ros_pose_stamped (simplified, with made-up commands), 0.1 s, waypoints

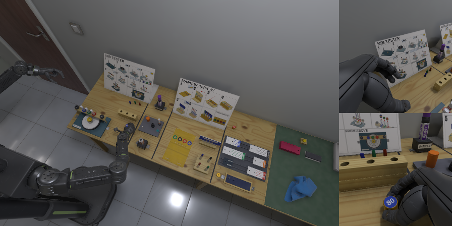R 581 -281 20, 32 56 -76, 87 -50 0, 18, tips 12 18 105, 20 48 106, 5 49 105, -8 34 52, -17 33 47. L 611 154 351, -17 -62 -76, -97 26 0, 41, tips 13 -13 105, 20 -66 106, 5 -66 105, -9 -34 55, -18 -32 50. Base. Camera 165 -775 1382, 41 16 -90, 36 -93 0
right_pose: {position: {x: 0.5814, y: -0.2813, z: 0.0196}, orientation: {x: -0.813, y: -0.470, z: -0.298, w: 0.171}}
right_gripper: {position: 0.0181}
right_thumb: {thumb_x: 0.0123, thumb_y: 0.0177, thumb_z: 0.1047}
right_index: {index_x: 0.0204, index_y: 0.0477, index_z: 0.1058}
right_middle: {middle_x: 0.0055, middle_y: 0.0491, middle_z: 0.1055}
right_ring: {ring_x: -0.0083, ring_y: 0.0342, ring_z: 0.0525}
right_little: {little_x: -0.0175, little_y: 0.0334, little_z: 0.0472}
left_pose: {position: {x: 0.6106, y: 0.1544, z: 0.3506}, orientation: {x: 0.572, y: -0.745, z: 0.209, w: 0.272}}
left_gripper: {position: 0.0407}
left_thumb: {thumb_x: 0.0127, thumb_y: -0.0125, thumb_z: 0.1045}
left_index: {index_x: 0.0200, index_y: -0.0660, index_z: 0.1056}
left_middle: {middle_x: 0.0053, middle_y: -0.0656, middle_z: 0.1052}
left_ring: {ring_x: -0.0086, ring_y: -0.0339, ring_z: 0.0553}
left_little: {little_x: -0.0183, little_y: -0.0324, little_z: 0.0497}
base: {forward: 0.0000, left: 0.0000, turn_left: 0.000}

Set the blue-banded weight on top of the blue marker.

right_pose: {position: {x: 0.5812, y: -0.2818, z: 0.0198}, orientation: {x: -0.817, y: -0.466, z: -0.296, w: 0.169}}
right_gripper: {position: 0.0034}
right_thumb: {thumb_x: 0.0131, thumb_y: 0.0285, thumb_z: 0.1028}
right_index: {index_x: 0.0193, index_y: 0.0426, index_z: 0.1038}
right_middle: {middle_x: 0.0051, middle_y: 0.0444, middle_z: 0.1034}
right_ring: {ring_x: -0.0083, ring_y: 0.0342, ring_z: 0.0517}
right_little: {little_x: -0.0171, little_y: 0.0339, little_z: 0.0464}
left_pose: {position: {x: 0.6106, y: 0.1543, z: 0.3506}, orientation: {x: 0.572, y: -0.745, z: 0.210, w: 0.272}}
left_gripper: {position: 0.0417}
left_thumb: {thumb_x: 0.0128, thumb_y: -0.0118, thumb_z: 0.1048}
left_index: {index_x: 0.0205, index_y: -0.0663, index_z: 0.1057}
left_middle: {middle_x: 0.0053, middle_y: -0.0660, middle_z: 0.1051}
left_ring: {ring_x: -0.0087, ring_y: -0.0340, ring_z: 0.0550}
left_little: {little_x: -0.0180, little_y: -0.0325, little_z: 0.0496}
base: {forward: 0.0001, left: 0.0002, turn_left: 0.000}
